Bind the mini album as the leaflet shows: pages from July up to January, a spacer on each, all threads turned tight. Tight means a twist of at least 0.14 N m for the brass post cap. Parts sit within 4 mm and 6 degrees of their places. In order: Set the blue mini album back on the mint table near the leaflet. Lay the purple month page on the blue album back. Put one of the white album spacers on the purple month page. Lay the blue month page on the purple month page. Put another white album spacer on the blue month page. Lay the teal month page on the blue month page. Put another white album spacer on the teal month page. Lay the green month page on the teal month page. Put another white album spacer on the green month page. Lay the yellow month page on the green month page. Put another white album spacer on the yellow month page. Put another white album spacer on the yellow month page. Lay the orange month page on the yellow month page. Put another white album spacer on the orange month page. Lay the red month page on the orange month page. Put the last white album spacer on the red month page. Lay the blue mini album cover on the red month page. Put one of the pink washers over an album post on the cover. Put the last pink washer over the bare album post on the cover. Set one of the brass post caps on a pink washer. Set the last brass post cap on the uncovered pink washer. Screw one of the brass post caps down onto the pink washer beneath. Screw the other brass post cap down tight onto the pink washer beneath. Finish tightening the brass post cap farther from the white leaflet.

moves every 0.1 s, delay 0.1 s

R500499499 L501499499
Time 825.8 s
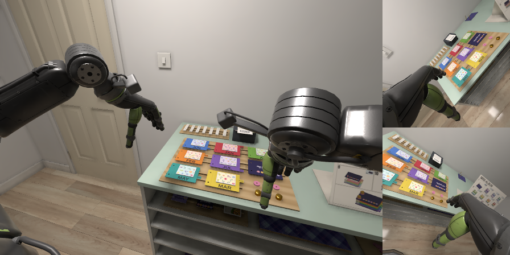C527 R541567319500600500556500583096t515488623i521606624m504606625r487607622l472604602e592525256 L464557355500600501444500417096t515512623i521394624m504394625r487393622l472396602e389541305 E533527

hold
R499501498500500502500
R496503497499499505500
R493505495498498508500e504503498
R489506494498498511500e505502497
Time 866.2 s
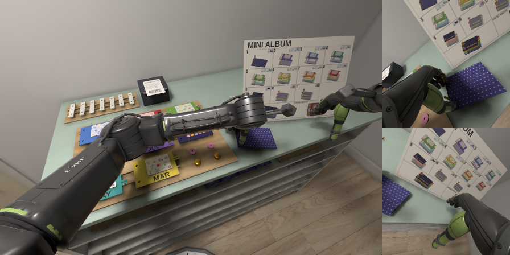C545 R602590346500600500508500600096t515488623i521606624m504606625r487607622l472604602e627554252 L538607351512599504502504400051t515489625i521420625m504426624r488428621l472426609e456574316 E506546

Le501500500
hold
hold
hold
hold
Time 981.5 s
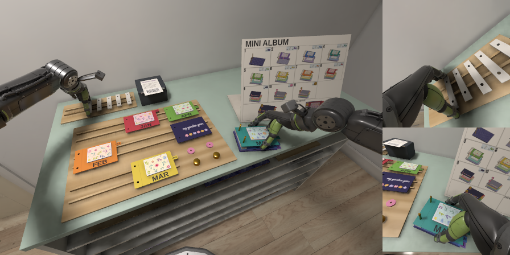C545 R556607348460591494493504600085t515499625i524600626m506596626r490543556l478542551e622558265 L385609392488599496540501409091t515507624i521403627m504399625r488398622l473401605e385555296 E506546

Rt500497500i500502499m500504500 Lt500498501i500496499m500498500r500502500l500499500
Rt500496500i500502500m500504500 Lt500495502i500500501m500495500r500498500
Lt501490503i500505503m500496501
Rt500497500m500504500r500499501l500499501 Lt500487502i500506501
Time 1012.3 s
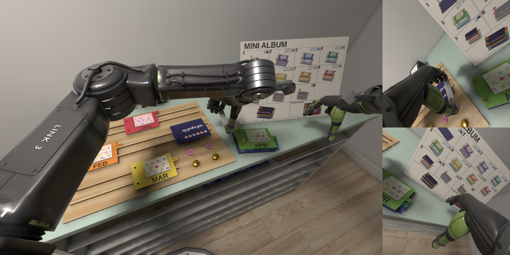C545 R600593347500600501493500600096t515488623i524606624m506607625r490540566l479539560e627551251 L525591351486599498516500401082t515501625i521400626m504407625r488407621l472405607e458544319 E506546

L522510491500502499500
L514509494
L506505497
hold
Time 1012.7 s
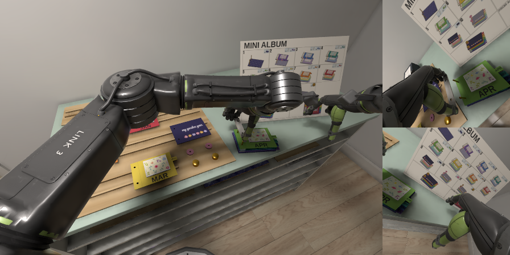C545 R599592347500600501493499600096t515488623i524606624m506607625r490540566l479539560e627551252 L536595347487599498513500401082t515501625i521400626m504407625r488407621l472405607e468546316 E506546

hold
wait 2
R498499499 L498499499
L497499499
hold
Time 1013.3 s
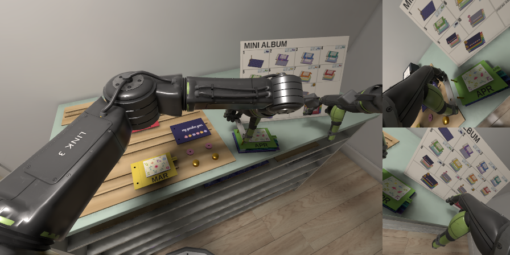C545 R599592347500600501493499600096t515488623i524606624m506607625r490540566l479539560e627551252 L536596347487599498513500401082t515501625i521400626m504407625r488407621l472405607e468546316 E506546

hold
hold
L503501500501500499500
L506503500502501499500
L505504500502501499500
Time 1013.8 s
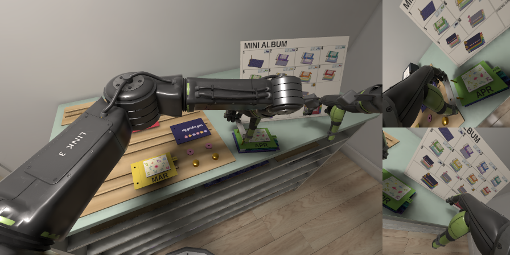C545 R599592347500600501493499600096t515488623i524606624m506607625r490540566l479539560e627551252 L537597347488599499513501401082t515501625i521400626m504407625r488407621l472405607e468546316 E506546

L503505500
L500505500
L499505499
L499505499
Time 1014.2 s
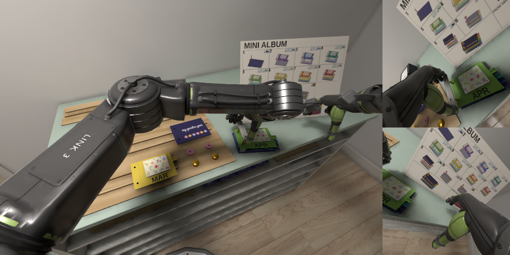C545 R599592347500600501493499600096t515488623i524606624m506607625r490540566l479539560e627551252 L539599347488599500512502401082t515501625i521400626m504407625r488407621l472405607e470548315 E506546

L499505499
hold
hold
L499499499
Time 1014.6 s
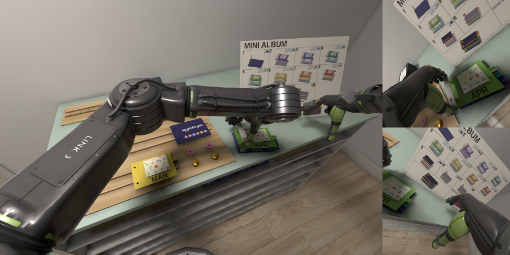C545 R599592347500600501493499600096t515488623i524606624m506607625r490540566l479539560e627551252 L539601347488599500512502401082t514501625i521400626m504407625r488407621l472405607e470549315 E506546

hold
L499500499
L499505499
L499510499
L499512499
L499513499
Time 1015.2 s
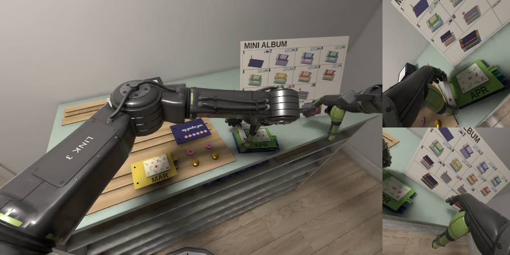C545 R599592347500600501493499600096t515488623i524606624m506607625r490540566l479539560e627551252 L539603348488599501512502401082t514501625i521400626m504407625r488407621l472405607e470550316 E506546

L499509499
hold
R498498499
hold
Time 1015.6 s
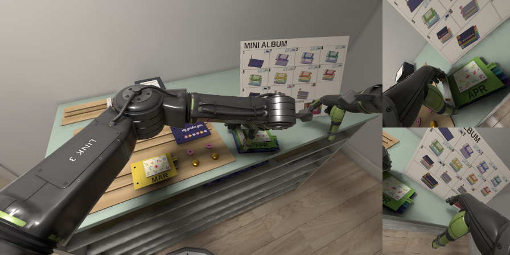C545 R599592347500600500493500600096t515488623i524606624m506607625r490540566l479539560e627551252 L539607347488599500512502401082t514501625i521400626m504407625r488407621l472405607e470553315 E506546

Rt500502501i500498501m500497500 Lt502491501i500510502
Lt501497500i500503501
R499498499 L499497499t500501500i500499500m500499500r500499500l500499500
L499490499t499503500i500497499m500496500r500496500l500497499
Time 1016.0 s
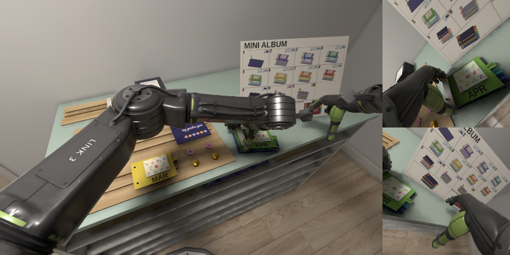C545 R599592347500600501493499600096t515489623i524604625m506605625r490540566l479539560e627551252 L539607347488599500512502401083t515501625i521400626m504407625r488407621l472405607e470553315 E506546

L498482499t500505500i500496499m500494500r500494500l500495498
L497473500t500510498i500496499m500488500r500488500l500490495
R498498499 L494465501500499500500r500490500e498479500
R491499498500499499500 L483461505500498500500t501505499
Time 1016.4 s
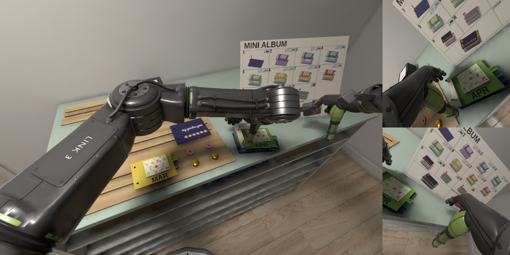C545 R599592347500600501493499600096t515490624i524603625m506604625r490540566l479539560e627551252 L538600347488599500512502401094t514507624i521395624m504400626r488400622l472401605e469549316 E506546

R483499496 L471462510500498500500
R474499494500498500500 L460474515500497500500
R466499492500498500500 L453486517500497500500
R459499490500497500500e498497509 L450495518500497500500e457496506
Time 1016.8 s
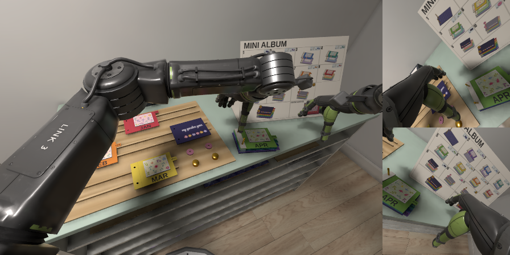C545 R592592346501600501491499600096t515490624i524603625m506604625r490540566l479539560e626551253 L527585352488599500516502401096t515512623i521394624m504394626r488393622l472395602e459541318 E506546

R453499489500497500500e496495513 L449498519500497500500
R450498488500497500500 L449498518501497501500
R449499488500497500500 L449499518501497501500
R448499488500497500500 L449500519500497500500
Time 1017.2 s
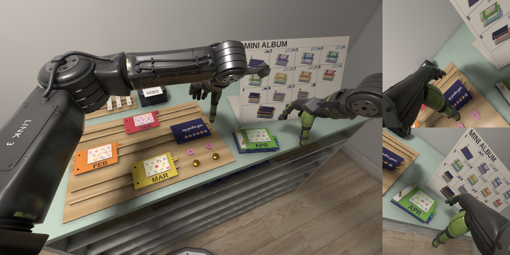C545 R573592341501600501487499599096t515490624i524603625m506604625r490540566l479539560e625550259 L505584360488599500521502402096t515512623i521394624m504394626r488393622l472395602e440540320 E506546

R448499488500496500500 L449499519500497500500
R449499488500496500500 L449499518500497500500
R448499488500497500500 L449499518500497500500e464501491
R448498488500497500500e477496534 L449499519500497501500e468498490
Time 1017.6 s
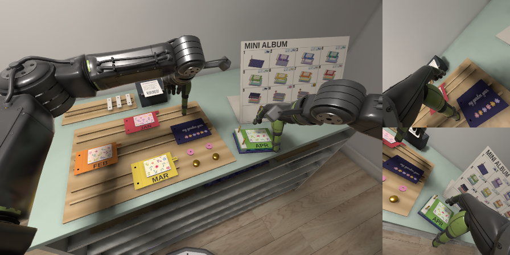C545 R551592336501600501482499598096t515490624i524603625m506604625r490540566l479539560e619551271 L484584369488599499525502403096t515512623i521394624m504394626r488393622l472395602e423542318 E506546

R449498488500497500500e472495534 L450499519501497501500e469501489
R449499488500497500500e469497535 L449499518501497500500e470502488
R449499488500496500500e466497534 L449499518500497500500
R449499488500496500500 L450499518500497500500
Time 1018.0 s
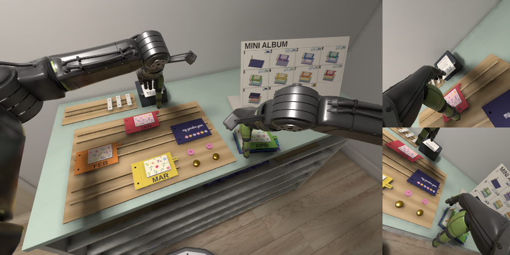C545 R529592332501600501478499597096t515490624i524603625m506604625r490540566l479539560e607549286 L461585377488599499529503404096t515512623i521394624m504394626r488393622l472395602e409542313 E506546

R449499487500497500500 L450499518500496500500
R449499488500497501500 L451499519501496500500e483501490
R450499488500497501500 L451502519501497501500e485502491
R451501488501497500500 L452508517501497501500e487505492
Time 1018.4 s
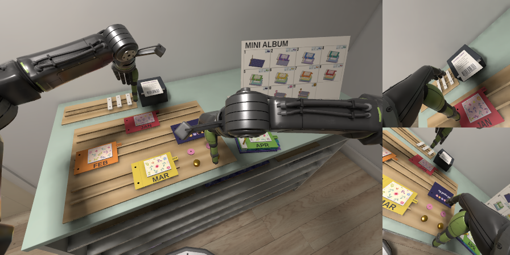C545 R506592327501600501472500596096t515490624i524603625m506604625r490540566l479539560e589548300 L439584386488599498534502406096t515512623i521394624m504394626r488393622l472395602e400543308 E506546

R450504488501496500500 L453515517500497500500
R452509488500496501500 L457521516500497500500
R457513489500497501500 L462525514501497501500
R464516491500497500500 L469525511501497501500
